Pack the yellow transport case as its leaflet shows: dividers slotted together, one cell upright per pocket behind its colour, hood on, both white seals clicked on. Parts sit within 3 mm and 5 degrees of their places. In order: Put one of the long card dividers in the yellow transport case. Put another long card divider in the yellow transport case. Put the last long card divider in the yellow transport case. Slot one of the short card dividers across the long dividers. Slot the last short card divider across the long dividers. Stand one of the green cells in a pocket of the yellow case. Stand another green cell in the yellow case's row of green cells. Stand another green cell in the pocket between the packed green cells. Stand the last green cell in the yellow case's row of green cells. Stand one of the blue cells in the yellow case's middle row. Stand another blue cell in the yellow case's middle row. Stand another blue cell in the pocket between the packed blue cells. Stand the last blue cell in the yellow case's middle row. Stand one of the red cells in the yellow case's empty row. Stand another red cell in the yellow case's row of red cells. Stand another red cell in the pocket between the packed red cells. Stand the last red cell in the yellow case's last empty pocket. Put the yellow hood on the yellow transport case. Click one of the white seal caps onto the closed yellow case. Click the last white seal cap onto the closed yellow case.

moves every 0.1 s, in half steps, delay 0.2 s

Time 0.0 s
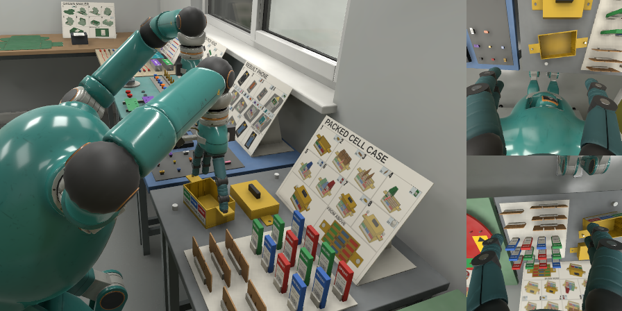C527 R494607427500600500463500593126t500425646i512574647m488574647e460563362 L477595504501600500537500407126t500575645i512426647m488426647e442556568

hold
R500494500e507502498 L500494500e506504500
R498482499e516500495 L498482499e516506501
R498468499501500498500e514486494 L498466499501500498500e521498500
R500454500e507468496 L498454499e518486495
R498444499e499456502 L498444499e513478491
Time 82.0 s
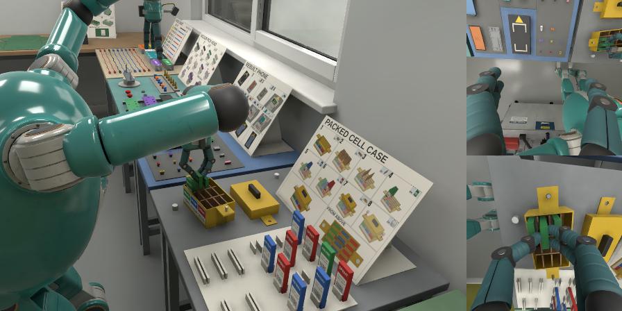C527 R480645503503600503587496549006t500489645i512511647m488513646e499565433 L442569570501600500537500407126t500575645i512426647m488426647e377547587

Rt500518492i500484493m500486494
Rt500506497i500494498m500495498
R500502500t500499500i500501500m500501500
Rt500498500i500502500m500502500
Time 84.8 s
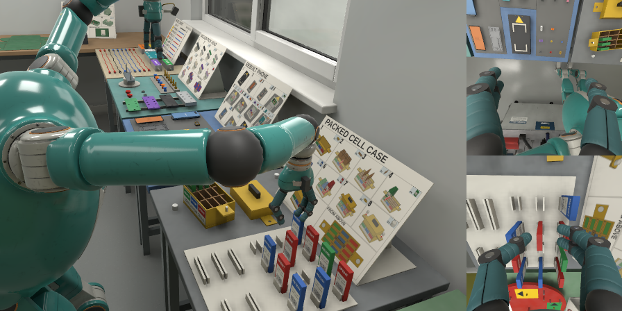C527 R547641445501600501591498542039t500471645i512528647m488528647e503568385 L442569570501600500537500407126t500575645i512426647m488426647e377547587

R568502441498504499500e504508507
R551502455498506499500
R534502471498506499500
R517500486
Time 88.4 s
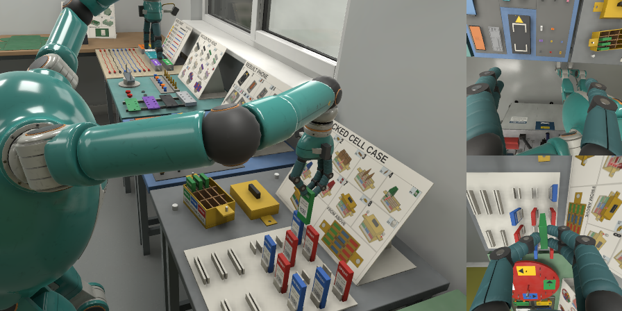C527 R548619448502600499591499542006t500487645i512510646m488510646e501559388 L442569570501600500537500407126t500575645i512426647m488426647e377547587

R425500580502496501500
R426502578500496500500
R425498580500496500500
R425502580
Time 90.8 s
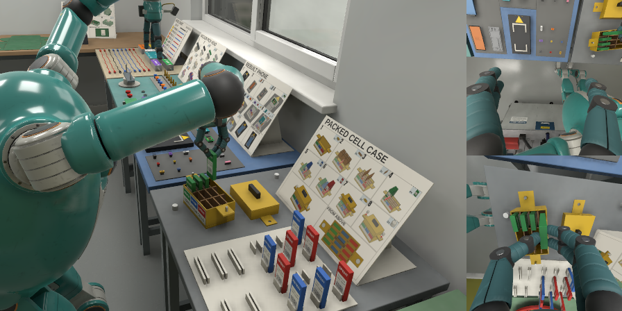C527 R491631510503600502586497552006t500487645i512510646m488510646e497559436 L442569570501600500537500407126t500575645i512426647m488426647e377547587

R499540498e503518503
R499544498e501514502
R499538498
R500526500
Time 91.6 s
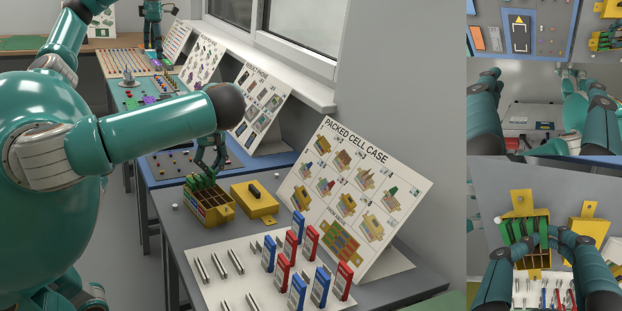C527 R490645510503600502586497552006t500487645i512510646m488510646e498566437 L442569570501600500537500407126t500575645i512426647m488426647e377546587

Rt500506498i500495498m500495498
Rt500499500i500501500m500501500
Rt500498500i500502500m500502500
R500494500t500497500i500503500m500503500
R500490500t500496500i500504500m500504500
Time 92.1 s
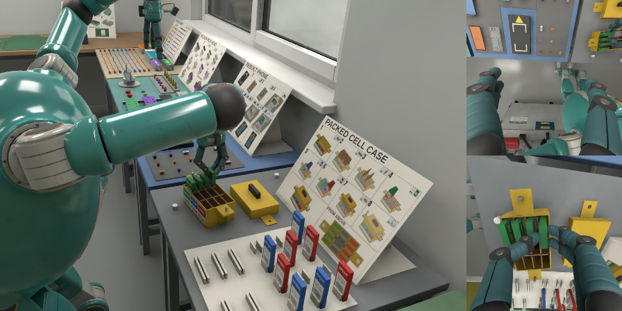C527 R490645510503600502586497552010t500485645i512512647m488512647e498566437 L442569570501600500537500407126t500575645i512426647m488426647e377546587

R500484500t500488500i500513500m500513500
R501480498t500488500i500514500m500514500
R514486488
R530496476499502502500
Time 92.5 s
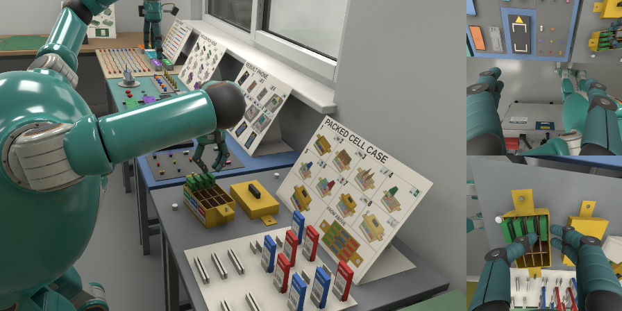C527 R490642510503600502585497552025t500478645i512519647m488520647e498565437 L442569570501600500537500407126t500575645i512426647m488426647e377546587

R552500460
R571500446500502500500
R580502437500504500500e519498439
R583500433
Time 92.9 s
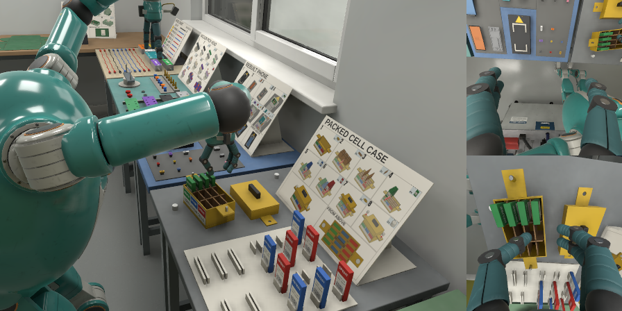C527 R501641501502600502586497551039t500471645i512528647m488528647e501565428 L442569570501600500537500407126t500575645i512426647m488426647e377546587

R585498434500504500500
R585500434498506499500
R585502434
R585500434500504500500e505504456
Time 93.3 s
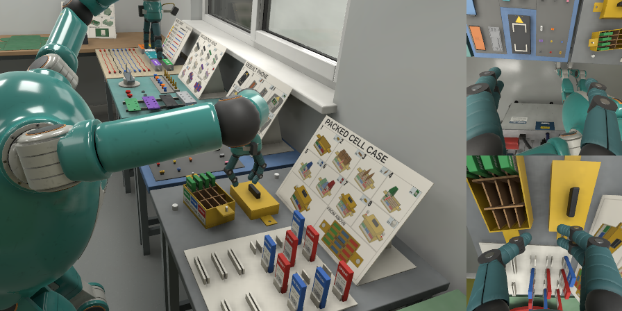C527 R517641488502600502588498548039t500471645i512528647m488528647e504565417 L442569570501600500537500407126t500575645i512426647m488426647e377547587

R585502434499506502500e503504463
R584502436498506499500
R582504437498508499500
R574504441498508499500
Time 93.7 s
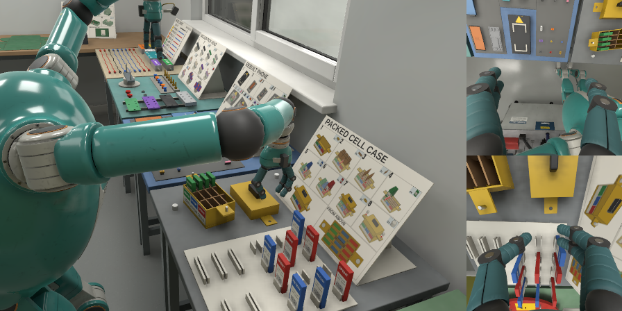C527 R536641474501600501589499545039t500471645i512528647m488528647e505567407 L442569570501600500537500407126t500575645i512426647m488426647e377547587

R555502456498510499500
R533504475498508499500
R516502490498504499500
R505500497500502500500
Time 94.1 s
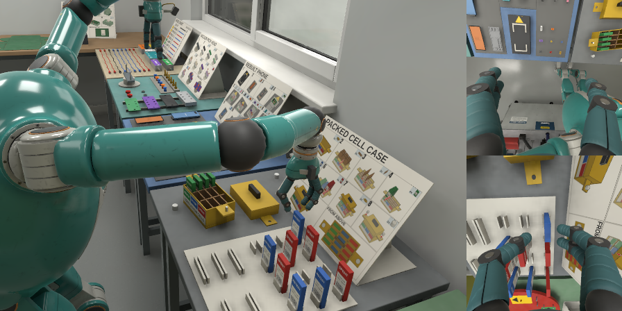C527 R550642462501600499592499538039t500471645i512528647m488528647e505570404 L442569570501600500537500407126t500575645i512426647m488426647e377547587

R500500500
hold
R500502500t500504500i500495500m500496500
R499514502m500495500
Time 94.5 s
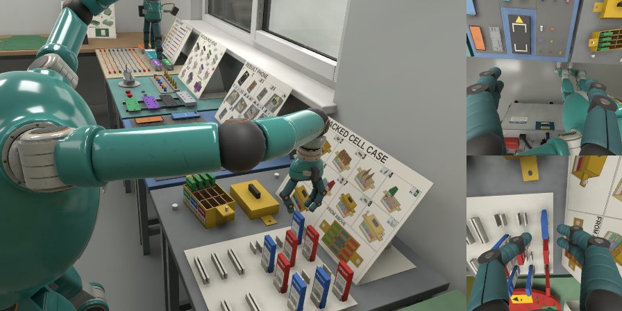C527 R551642462501600499593499537039t500471645i512528647m488528647e505570404 L442569570501600500537500407126t500575645i512426647m488426647e377547587

R499528502t500504500i500494500m500495500
R499532502t500504500i500494500m500495500
R501526502t500504500i500494500m500495500e501508509
R501514502t500504500i500494500m500495500
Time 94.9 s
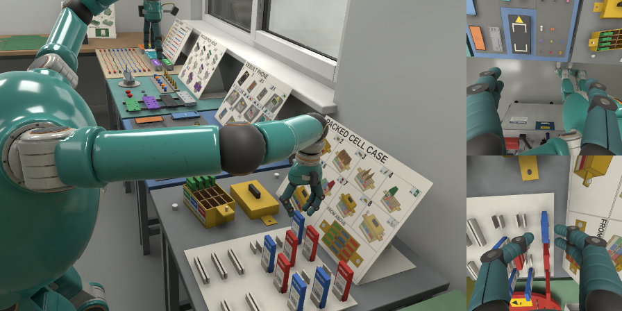C527 R551647462501600499593499538029t500476645i512522647m488523647e506573404 L442569570501600500537500407126t500575645i512426647m488426647e377547587

R499504502t500504500i500494500m500495500
Rt500504500i500494500m500495500
Rt500504500i500494500m500495500
Rt500504500i500494499m500495500
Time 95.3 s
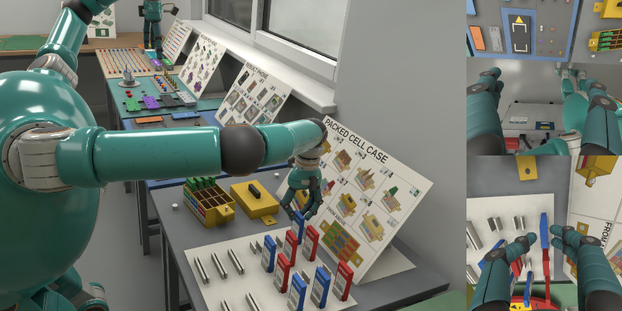C527 R551649462501600499593499538018t500481645i512515647m488517647e506573405 L442569570501600500537500407126t500575645i512426647m488426647e377546587

Rt500504500i500494499m500495500
Rt500504500i500494500m500495500
Rt500499500i500499500m500495500
Rt500501500i500499500m500499500
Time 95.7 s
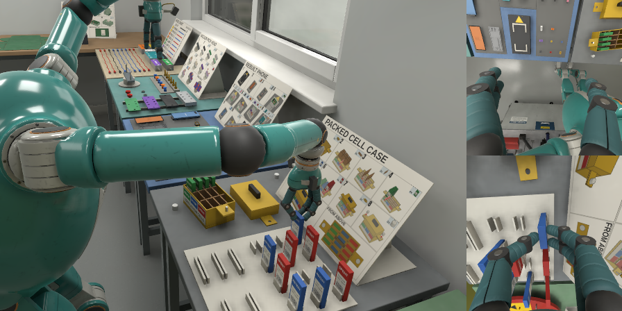C527 R551649462501600499593499538010t500484645i512510647m488512647e506573405 L442569570501600500537500407126t500575645i512426647m488426647e377546587

Rt500511496i500492496m500493497
R500492500t500521491i500485493m500487494
R500482500t500526487i500480490m500482491
R500478500t500524487i500480490m500482491
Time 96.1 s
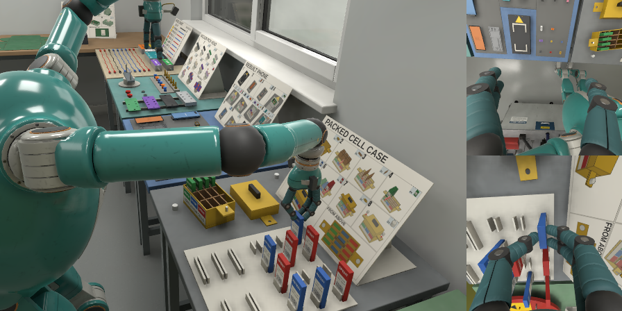C527 R551649462501600499593499538008t500485646i512509647m488510647e506573405 L442569570501600500537500407126t500575645i512426647m488426647e377546587

R498478499t500524487i500479489m500481490
R498470499m500481491
R498460501
R486440504500496500500
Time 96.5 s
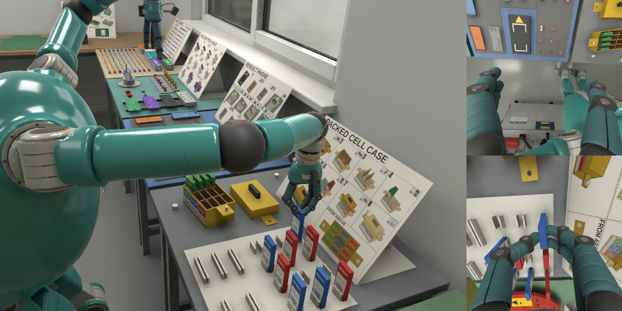C527 R551643462501600499593499538006t500487645i512509647m488510646e505570404 L442569570501600500537500407126t500575645i512426647m488426647e377546587

R469426512500494500500
R445428521500492500500e490450491
R426442530500492500500
R412460536500494500500
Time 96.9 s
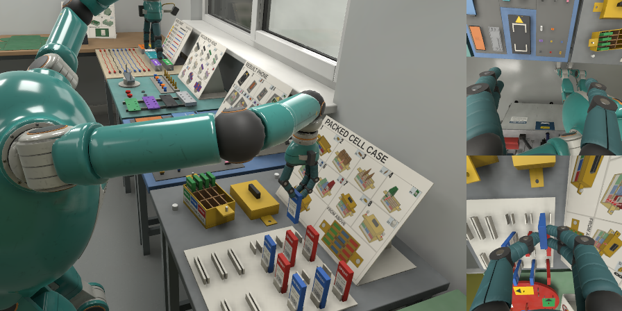C527 R544629465502600500591499541006t500487645i512509647m488510646e504562402 L442569570501600500537500407126t500575645i512426647m488426647e377546587

R407476536500496500500
R405488538500496500500
R402494539500494500500
R402500539e493478523
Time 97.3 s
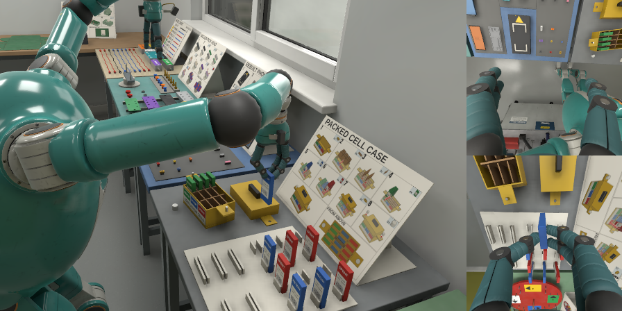C527 R527623472502600500590498544006t500487645i512509647m488510646e502557401 L442569570501600500537500407126t500575645i512426647m488426647e377547587

R402500539500496500500e493480529
R402500541e493484536
R404502540500496500500
R409504537502494501500
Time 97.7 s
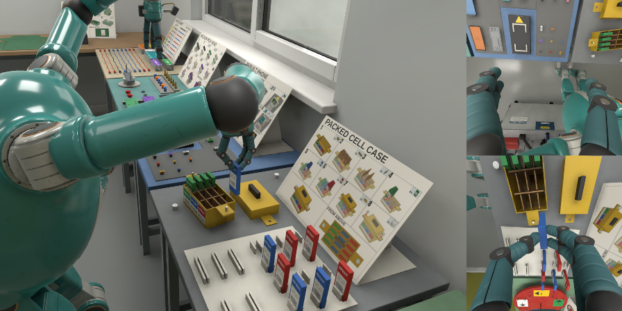C527 R505623481503600500588497547006t500487645i512509647m488510646e501553406 L442569570501600500537500407126t500575645i512426647m488426647e377546587

R416506535
R435508526500496500500
R459508517500494500500
R481506507
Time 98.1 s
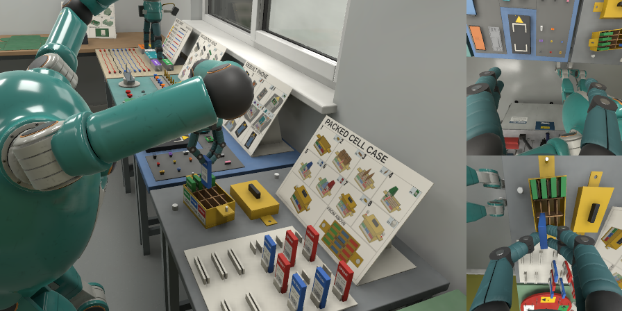C527 R485624489504600501586497551006t500487645i512509647m488510646e499551417 L442569570501600500537500407126t500575645i512426647m488426647e377546587

hold
hold
hold
R499512504499500502500
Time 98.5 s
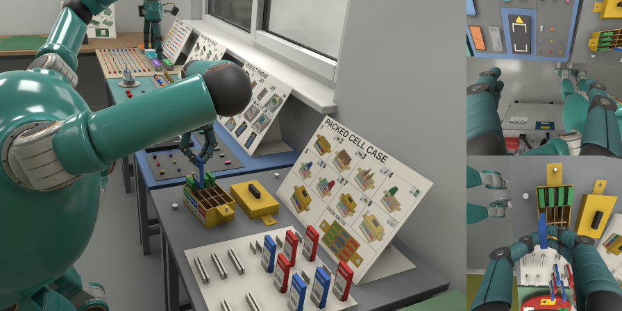C527 R482625490503600501585497552006t500487645i512509647m488510646e499551419 L442569570501600500537500407126t500575645i512426647m488426647e377546587

R498524506499502504500
R499536504
R500540500e504516507
R501538498e503510505
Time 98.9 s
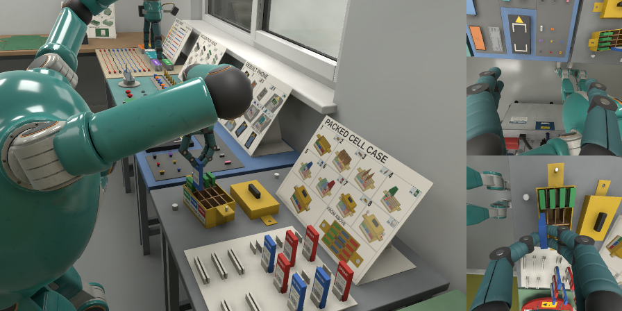C527 R482628491502600500586498551006t500487645i512509647m488510646e500553420 L442569570501600500537500407126t500575645i512426647m488426647e377546587

R500532500
R500534500
R500542500
R500548500
